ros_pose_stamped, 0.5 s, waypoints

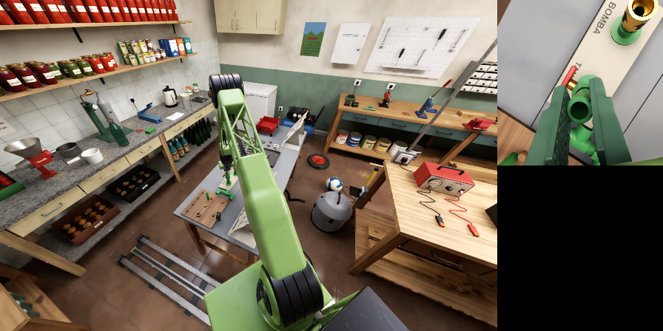R 903 -153 161, 42 -8 -90, -18 -98 1, 19. Base. Camera 13 154 1041, 65 -36 -67, -49 -87 0
pose: {position: {x: 0.9033, y: -0.1527, z: 0.1614}, orientation: {x: 0.972, y: -0.086, z: 0.218, w: 0.023}}
gripper: {position: 0.0186}
base: {forward: 0.0000, left: 0.0000, turn_left: 0.000}

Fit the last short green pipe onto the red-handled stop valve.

pose: {position: {x: 0.9032, y: -0.1527, z: 0.1485}, orientation: {x: 0.972, y: -0.086, z: 0.218, w: 0.023}}
gripper: {position: 0.0000}
base: {forward: 0.0000, left: -0.0001, turn_left: 0.000}
